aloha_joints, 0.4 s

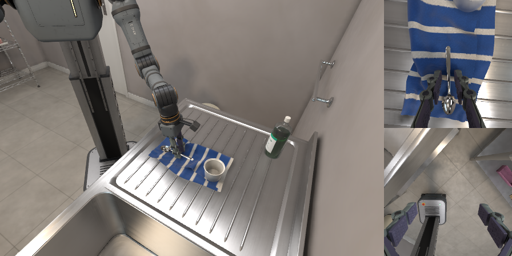R joints 56 0 60 0 -116 0, 642 -216 200, 0 0 -100, 0 -100 0, 106. L joints 22 15 82 4 -95 48, 559 351 25, 14 17 -98, 79 -61 0, 24. Torso joints 829. Camera 1059 226 601, -71 24 -67, 28 96 5
[0.378, 0.257, 1.433, 0.076, -1.662, 0.845, 0.23, 0.985, 0.000, 1.039, -0.001, -2.022, 0.000, 1.00, 0.829]

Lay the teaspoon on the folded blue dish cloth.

[0.402, 0.260, 1.511, 0.078, -1.754, 0.829, 0.33, 0.984, 0.000, 1.039, 0.000, -2.022, -0.001, 1.00, 0.829]
